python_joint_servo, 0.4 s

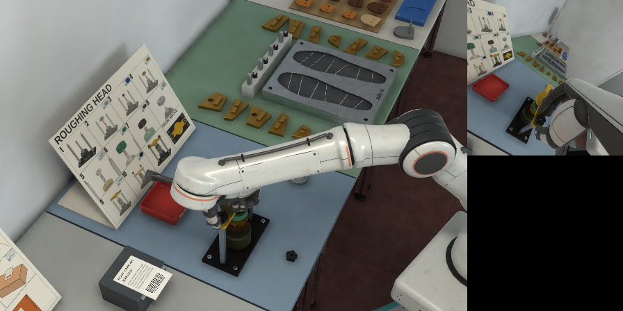R joints -51 37 65 -73 123 83, 533 388 207, 0 0 -100, 28 -96 0, 34, tips 21 39 176, 34 94 177, 9 94 178, -14 57 94, -31 55 84. Torso joints 472. Base. Camera -92 1006 1350, 47 -49 -73, -72 -69 0
arm.servo_j([-0.887, 0.649, 1.142, -1.267, 2.138, 1.451])
arm.gripper.move(0.034)
arm.move_thumb(0.021, 0.039, 0.176)
arm.move_index(0.034, 0.094, 0.177)
arm.move_middle(0.009, 0.094, 0.178)
arm.move_ring(-0.014, 0.057, 0.094)
arm.move_little(-0.031, 0.055, 0.084)
torso.move(0.472)
base.move(0.000, 0.000, 0.000)

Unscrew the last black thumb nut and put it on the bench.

arm.servo_j([-0.887, 0.650, 1.151, -1.258, 2.120, 1.459])
arm.gripper.move(0.023)
arm.move_thumb(0.021, 0.043, 0.176)
arm.move_index(0.034, 0.089, 0.178)
arm.move_middle(0.009, 0.088, 0.178)
arm.move_little(-0.030, 0.055, 0.083)
